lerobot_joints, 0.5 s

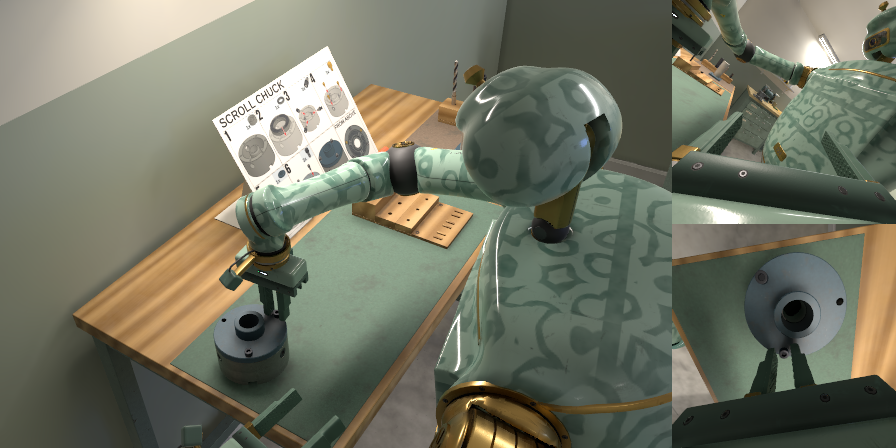R joints 73 28 -72 98 112 -123 -158, 475 -115 87, 0 -1 -100, 100 -8 0, 20. L joints 24 48 -41 106 -57 91 -94, 300 109 175, -41 -89 21, -75 46 47, 110. Torso joints 343. Base. Camera 51 568 897, 32 -72 -62, -92 -39 -2
{"right_j1.pos": 72.7, "right_j2.pos": 27.5, "right_j3.pos": -71.7, "right_j4.pos": 97.7, "right_j5.pos": 112.5, "right_j6.pos": -123.3, "right_j7.pos": -157.6, "right_grip.pos": 18, "left_j1.pos": 24.2, "left_j2.pos": 47.5, "left_j3.pos": -41.0, "left_j4.pos": 106.5, "left_j5.pos": -56.9, "left_j6.pos": 91.2, "left_j7.pos": -93.6, "left_grip.pos": 100, "t1.pos": 343.3, "forward.pos": 0.0, "left.pos": 0.0, "turn_left.pos": 0.0}

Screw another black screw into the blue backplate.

{"right_j1.pos": 76.5, "right_j2.pos": 28.5, "right_j3.pos": -76.7, "right_j4.pos": 97.7, "right_j5.pos": 112.3, "right_j6.pos": -117.7, "right_j7.pos": -124.5, "right_grip.pos": 0, "left_j1.pos": 24.3, "left_j2.pos": 47.5, "left_j3.pos": -41.0, "left_j4.pos": 106.4, "left_j5.pos": -56.9, "left_j6.pos": 91.2, "left_j7.pos": -93.6, "left_grip.pos": 100, "t1.pos": 343.2, "forward.pos": 0.0, "left.pos": -0.1, "turn_left.pos": 0.0}
